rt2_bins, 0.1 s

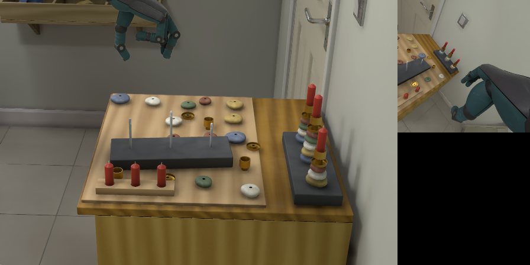R 621 -332 1209, 0 0 -100, 99 17 0, 60, tips 15 10 122, 23 85 123, 6 86 123, -9 32 78, -18 32 70. Base. Camera 572 -1483 1667, 12 87 -48, 99 -12 3

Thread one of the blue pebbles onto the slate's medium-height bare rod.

0 131 144 119 128 129 136 77 129 129 128 128 128 128 128 128 128 128 128 128 128 128 128 128 128 128
